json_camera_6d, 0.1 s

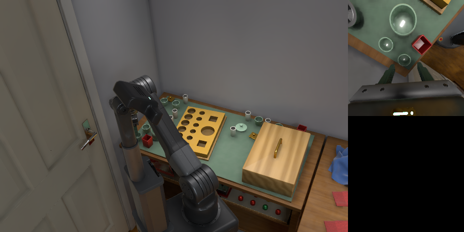R -208 72 1975, 9 75 66, 20 63 -75, 61. Base. Camera 1445, -9 -74 -66
{"arm": {"position": [-0.208, 0.072, 1.975], "rotation": [0.975, -0.201, 0.096, 0.204, 0.634, -0.745], "gripper": 0.061}, "base": [0.000, 0.000, 0.000]}

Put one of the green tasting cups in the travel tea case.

{"arm": {"position": [-0.206, 0.082, 1.990], "rotation": [0.977, -0.195, 0.091, 0.197, 0.642, -0.741], "gripper": 0.061}, "base": [0.000, 0.000, 0.000]}
